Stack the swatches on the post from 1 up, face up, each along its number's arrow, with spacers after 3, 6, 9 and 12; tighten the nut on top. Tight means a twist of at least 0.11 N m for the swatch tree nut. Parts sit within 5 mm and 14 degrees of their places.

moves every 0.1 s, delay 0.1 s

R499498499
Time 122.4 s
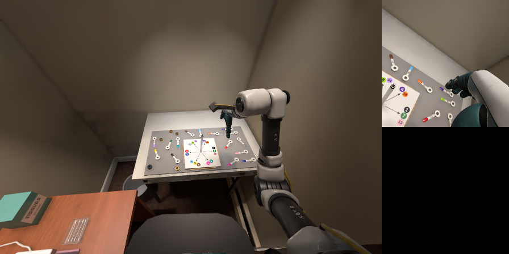C546 R537601351500600500498500600096t515488623i521606624m504606625r487607622l472604602e566613286

Rm500498500
Ri498500500m500481499r500489501l500498501
Ri496500500m500456485r500458494l502476507
Ri495500500m502445462r502436467l506446496
Rm502458456r503449447l507439468
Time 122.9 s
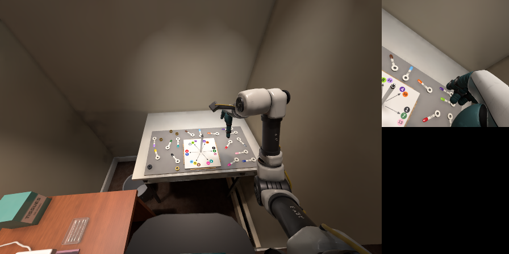C546 R537601351500600500498500600086t515488623i518605624m504573618r487578620l473590608e566613286

Ri498500500m502482468r502476456l504462454
Rl502488463
Rm500499494l500500483
Rm500500496r500501495l501500494
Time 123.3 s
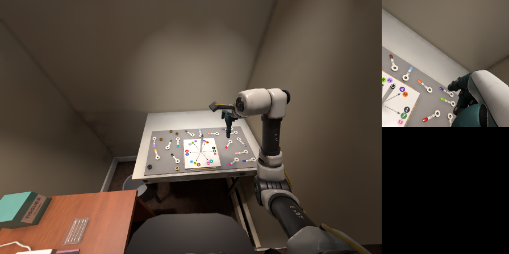C546 R537601351500600500498500600072t515488623i516605624m506544578r490539570l478539563e566613286

Rr500500498 B500500502
Rr500500498 B499499507
Rr500500499 B498498515
B497497524
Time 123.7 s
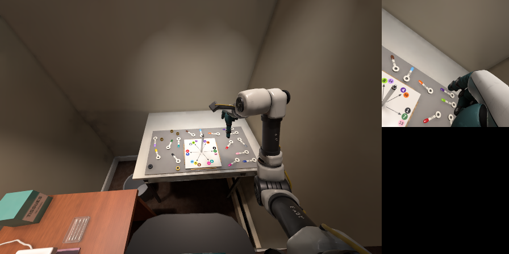C546 R537601351500600500498500600072t515488623i516605624m506544575r490540568l479539559e566613285

B496496531
B495494539
B495493546
B494493552
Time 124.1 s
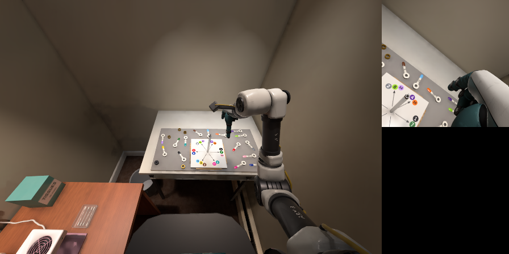C546 R537601351500600500498500600072t515488623i516605624m506544575r490540567l479539559e567613285

B493492558
B492491564
B492490570
B491490574
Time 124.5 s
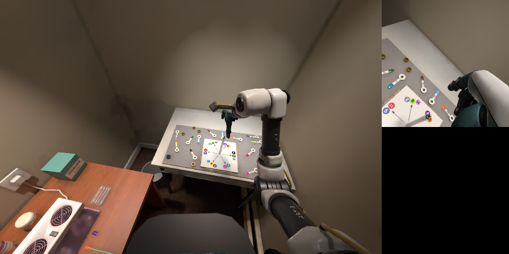C546 R537601351500600500498500600072t515488623i516605624m506544575r490540567l479539559e567613284

B491489578
B491489580
B490488585
B490488586
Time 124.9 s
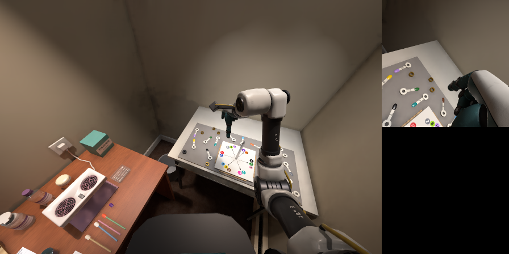C546 R537601351500600500498500600072t515488623i516605624m506544575r490540567l479539559e567613284

B490487588
B490487587
R499499499 B490488587
B490488586
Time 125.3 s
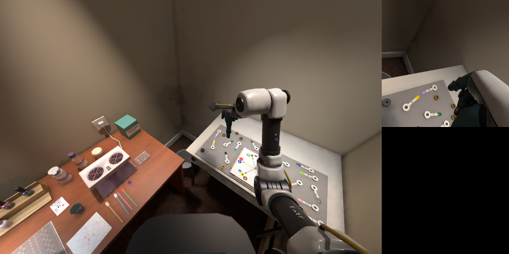C546 R537601351500600500498500600072t515488623i516605624m506544575r490540567l479539559e567613284

B490488584
B490488581
B491489579
B492490574
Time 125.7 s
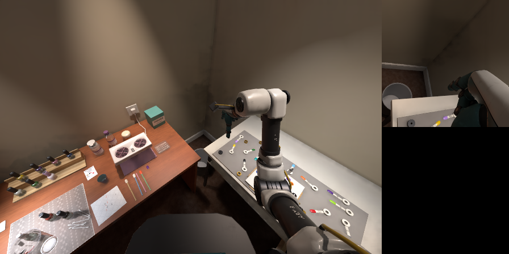C546 R537601351500600500498500600072t515488623i516605624m506544575r490540567l479539559e567613284

B492490569
B492491564
B493492558
B494493552
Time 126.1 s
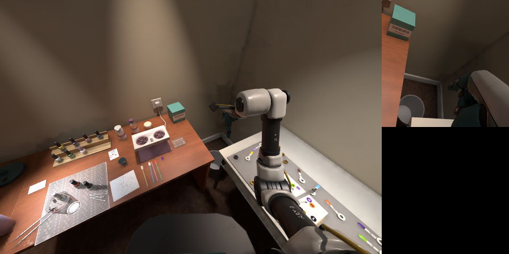C546 R537601351500600500498500600072t515488623i516605624m506544575r490540567l479539559e566613285

B495494546
B495495539
B496496531
B497496523
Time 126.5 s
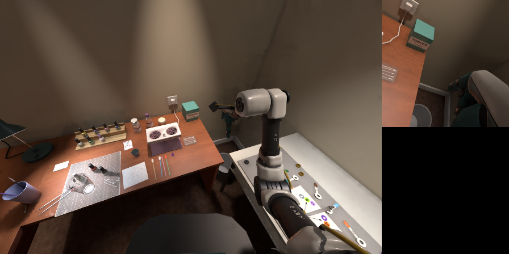C546 R537601351500600500498500600072t515488623i516605624m506544575r490540567l479539559e565613286

B498498515
B499499508
hold
hold
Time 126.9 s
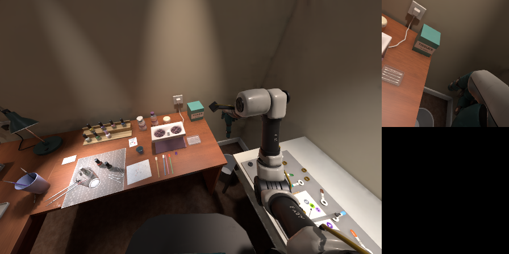C546 R537601351500600500498500600072t515488623i516605624m506544575r490540567l479539559e565613286

hold
hold
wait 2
R497499499500500501500
R496499499501500502500
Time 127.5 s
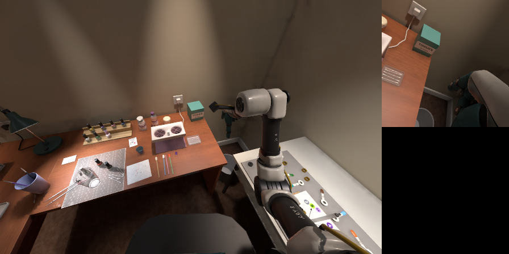C546 R537601351500600500498500600072t515488623i516605624m506544575r490540567l479539559e566613286

R495500499501501504500
R495500498501501505500
R494500498501501507500
R492500497501501508500
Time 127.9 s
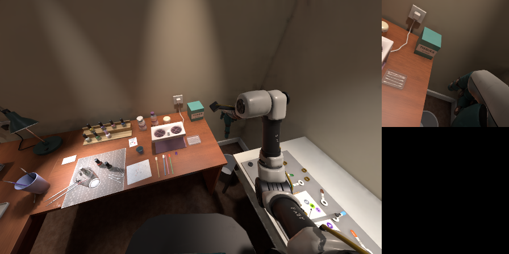C546 R536601351494600501498499600072t515488623i516605624m506544575r490540567l479539559e566614285

R490500497501501510500
R489500496501501511500
R488500496501502513500
R488499495500502515500
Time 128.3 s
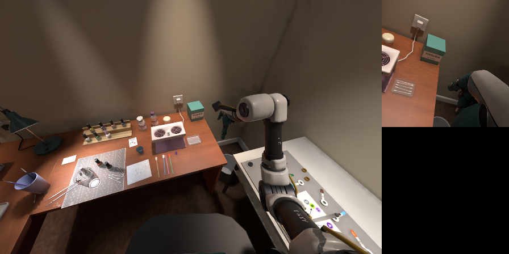C546 R532602350482598502500498600072t515488623i516605624m506544575r490540567l479539559e569615282

R486498493499502517500
R485497492498503518500
R484496490497503520500
R484494489496504522500
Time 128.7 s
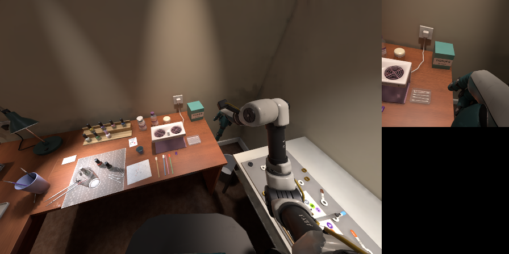C546 R526601348460592502504500600072t515488623i516605624m506544575r490540567l479539559e573616279

R484492488495504524500
R484490487493504527500
R485487485491505528500
R487484484488505530500
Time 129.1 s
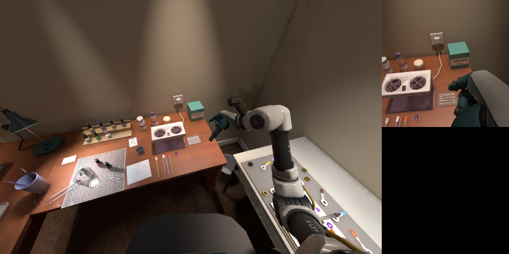C546 R519598343433574498508510599072t515488623i516605624m506544575r490540567l479539559e578616273

R489480483486506531500
R492478484483506533500
R494475484480506534500
R498473486478507536500
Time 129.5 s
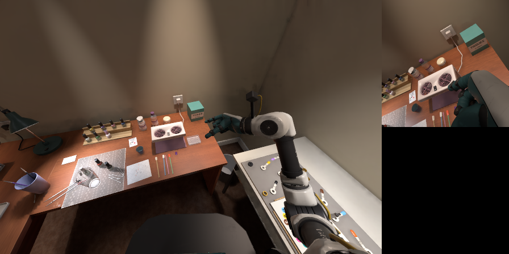C546 R515589337409540493507532594072t515488623i516605624m506544575r490540567l479539559e585616267

R502470488475507537500
R507469491472507538500
R512467494469507539500
R518468498466507540500
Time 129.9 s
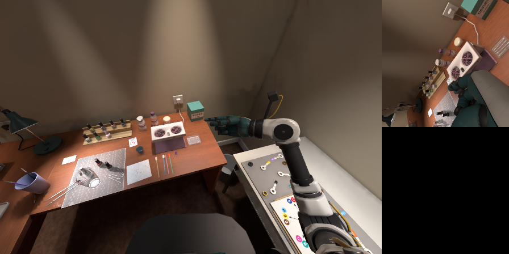C546 R516577333400491497492563578072t515488623i516605624m506544575r490540567l479539559e591615260

R523469503464507541500
R528472508462507541500
R532476513459507542500
R537482517457507542500
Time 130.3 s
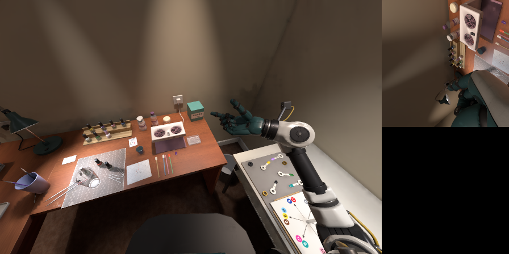C546 R527564336419446523459580544072t515488623i516605624m506544575r490540567l479539559e599611252

R540488521456507543500
R544495524455507544500
R546503526454508545500
R547512527454508545500
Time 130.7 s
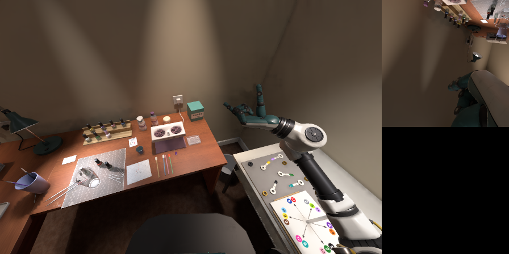C546 R544559346458437565420559505072t515488623i516605624m506544575r490540567l479539559e606606245

R547519527454509546500
R547526526454510547500
R546532524455512547500
R545538521456515547500
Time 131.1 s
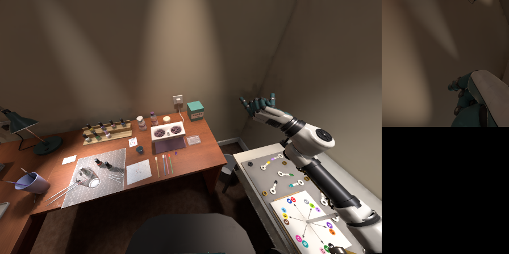C546 R565569357496476597400502496072t515488623i516605624m506544575r490540567l479539559e611599239

R542540517458518545500
R537540513462520542500
R531537509467521536500
R523532504473521528500
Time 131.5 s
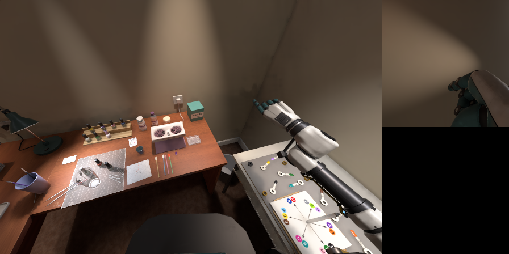C546 R582587363516533593417453531072t515488623i516605624m506544575r490540567l479539559e615592236

R515525500478520520500
R509518497481518514500
R504512496484514509500
R499508494486512505500
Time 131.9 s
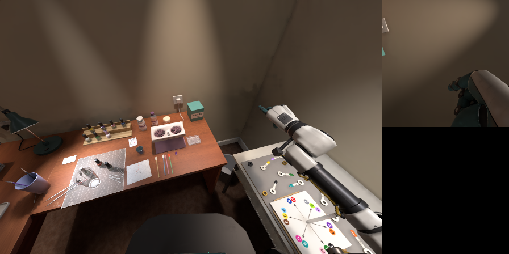C546 R588598362524564573443448563072t515488623i516605624m506544575r490540567l479539559e614595237

R496505492487510502500
R492502490487507500500
R490500489488505499500
R489499487488503498500
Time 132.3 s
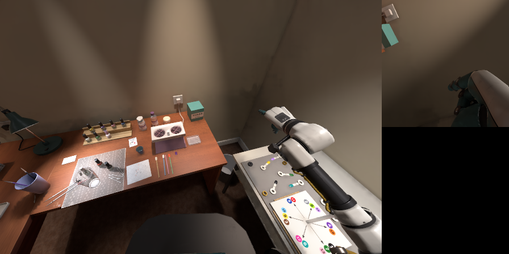C546 R587600358529576558452459578072t515488623i516606624m506544575r490540567l479539559e610601241

R488500486488502498500
R487499486488501498500
R486499485488500498500
R486499485488499498500
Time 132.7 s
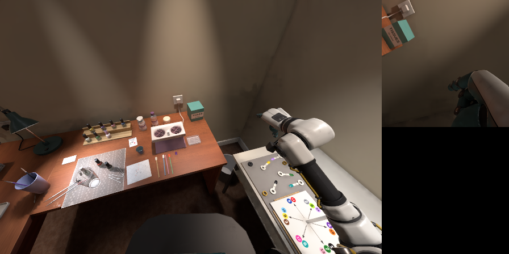C546 R584601352533583546454472584072t515488623i516605624m506544575r490540567l479539559e606605245

R487500486488499498500
R487501487488499500500
R487502489488499502500
R487503492487499504500
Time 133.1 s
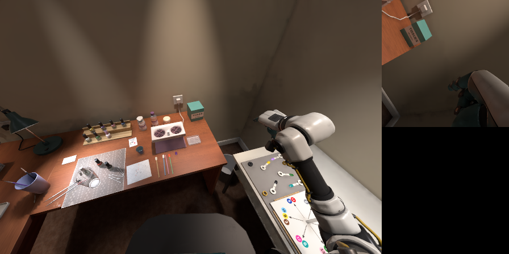C546 R579602346533588533452486587072t515488623i516605624m506544575r490540567l479539559e600610252

R488506498486500508500
R489509505485502512500
R491511511487505514500
R493510514490506514500
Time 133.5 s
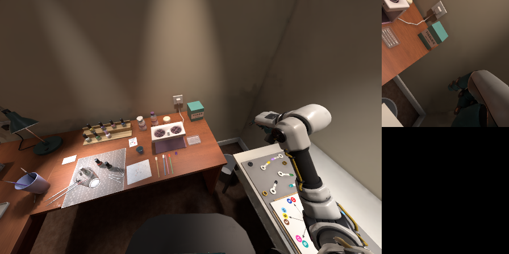C546 R575605345523596516454496589072t515488623i516605624m506544575r490540567l479539559e594612260

R495509514493506513500
R496507512494505512500
R497506511495505511500
R497505510495505509500
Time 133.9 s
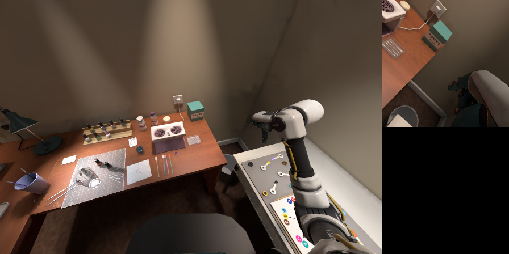C546 R573610350507600504461499592072t515488623i516605624m506544575r490540567l479539559e590613266

R497504509496505508500
R496504508497504507500
R497503507498504506500
R498501505498503505500
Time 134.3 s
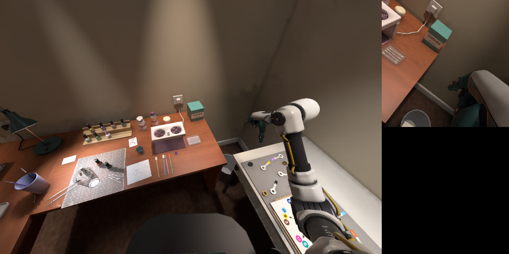C546 R572612353496600499467500594072t515488623i516606624m506544575r490540567l479539559e589612269

R498500503
R498500502499501502500
hold
hold
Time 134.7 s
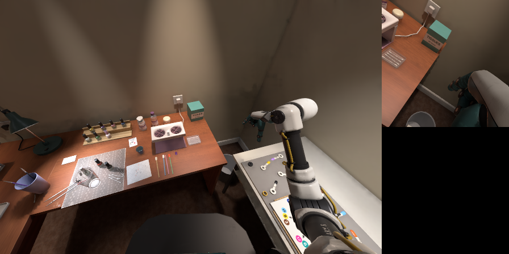C546 R571613355492600497469500595072t515488623i516605624m506544575r490540567l479539559e588612270

R499498499
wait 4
R498497499
hold
R497497499
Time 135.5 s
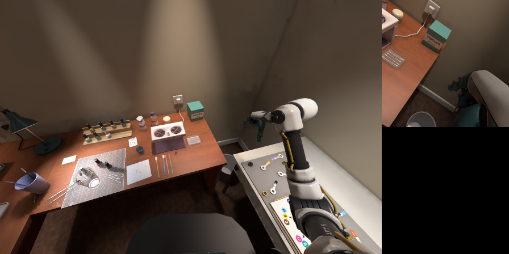C546 R571612355492600497469500595072t515488623i516605624m506544575r490540567l479539559e588612270

hold
hold
R499498499
R501502497500498500500t500510501i500490501
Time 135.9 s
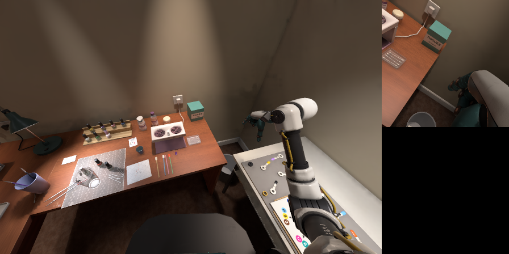C546 R571612355492600497469500595072t515488623i516605624m506544575r490540567l479539559e587612270

R506510493498495501500t500512501i500489501
R511520487495490501500t500513501i500487500
R517529481493486502500t500510497i499487490
R521534476492483503500t500511491i500486484
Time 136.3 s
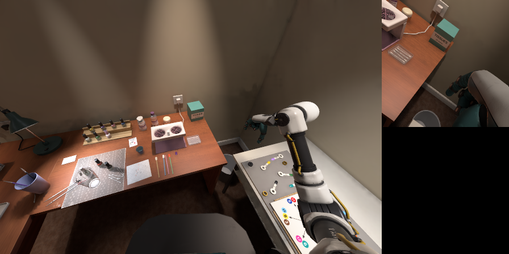C546 R574618351491599492461504592052t515501624i516592625m506544575r490540567l479539559e592611267

R523537473492482505500t501513483i501489484
R524539469492481505500i501491491
R525540467492481505500t501509490i501496497
R526540464493481506500t500504497i501497500
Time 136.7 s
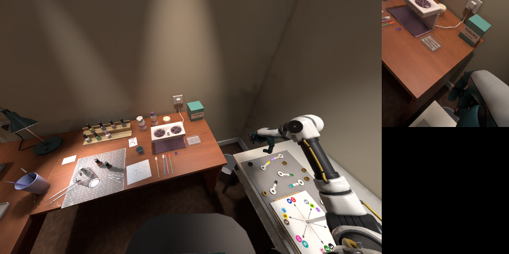C546 R583633341489597479440510579029t516515608i516576608m506544575r490540567l479539559e603604257

R527540463494481507500t500504499i500499500
R526539461495482507500t500501500i500498500r500500499
R525538460495482506500t500504499i500495499m500500498r500500498l500501499
R524538460496483506500t500500499i500499500m500500499r500500499l500501500
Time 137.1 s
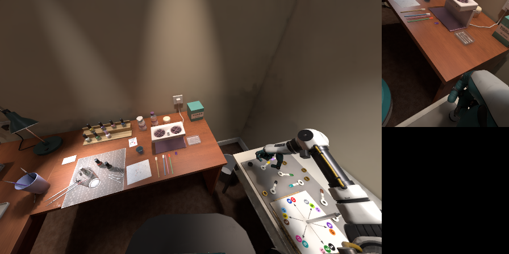C546 R593648326487594469421510561024t517520607i517573608m506544575r490540566l479539559e608600250

R524539460497483507500t500501500i500501500l500500501
R521539462497484507500t500499500m500500501
R518538466498485506500
R512533473499487505500
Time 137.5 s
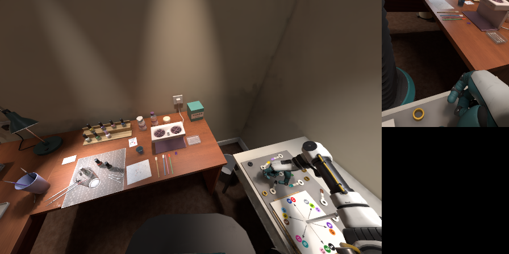C546 R602664311486591462409504542023t517521606i517573607m506544574r490540566l479539560e608602248

R507527481500489504500
R503518489500493502500
R500508495500496501500
R500501498
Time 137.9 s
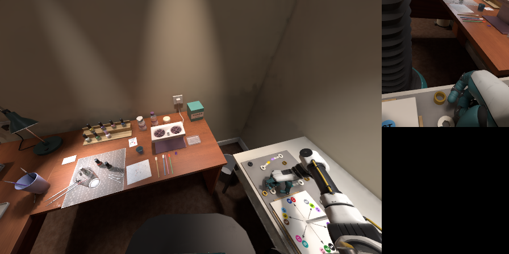C546 R606674304486591460405499531023t517520606i517573607m506544574r490540566l479539560e603607251

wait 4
R499498500
hold
hold
R500505501
R500511503500500499500
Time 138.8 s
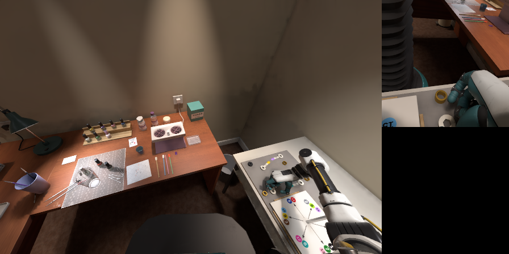C546 R606674304487591460405499530023t517520606i517573607m506544574r490540566l479539560e602607252

R500516504
R499515504
R500513502
R499511500500500499500
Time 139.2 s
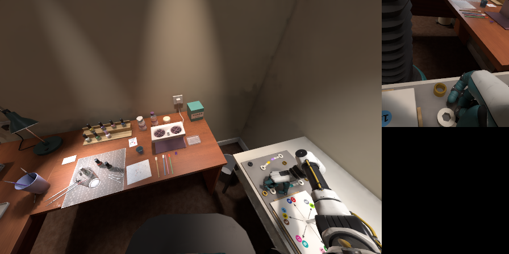C546 R606679306487591460405500530023t517520606i517573607m506544574r490540566l479539560e598609257

R499506499
R498503499
Rt499500501
Ri499500501
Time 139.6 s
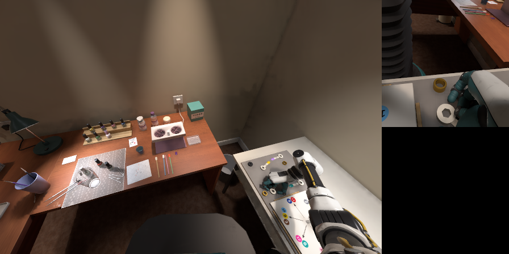C545 R607682306488591460405501530023t517520606i517573607m506544574r490540566l479539560e597610260

hold
R499501499t499501501i500498501l500500499
R499498499t499504500i500496500m500500497r500501498l501500497
R499497499r500500497
Rt499505499i500496499m500500497r500500497
R498498499t500504499i500497499m500500497r500500497l501500497
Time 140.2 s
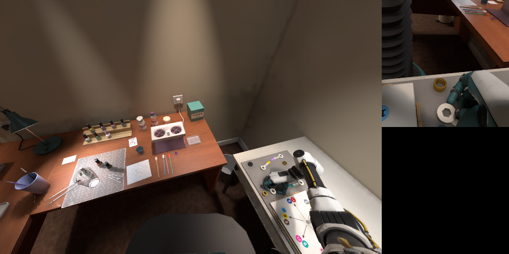C546 R607681306488591460405501530019t517523606i517570607m506544572r490540564l479539557e597610259

Ri500498500m500500497r500500497
Rt501502500i500498500m500500497r500500497
Rm500500497r500501497l500501498
Ri500499500r500501498
